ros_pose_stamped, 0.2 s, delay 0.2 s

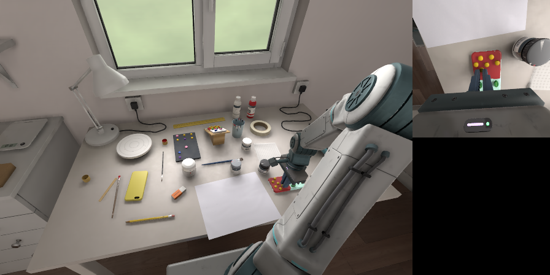R 361 -263 779, 0 0 -100, 100 -1 0, 6. Base. Head -11 42. Camera 5 134 1421, 72 -14 -67, -20 -98 0
pose: {position: {x: 0.3608, y: -0.2631, z: 0.7794}, orientation: {x: -0.709, y: -0.705, z: 0.001, w: 0.000}}
gripper: {position: 0.0060}
base: {forward: 0.0000, left: 0.0000, turn_left: 0.000}
head: {pan: -0.197, tilt: 0.740}

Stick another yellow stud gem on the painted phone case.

pose: {position: {x: 0.3609, y: -0.2632, z: 0.7742}, orientation: {x: -0.710, y: -0.704, z: 0.001, w: 0.001}}
gripper: {position: 0.0000}
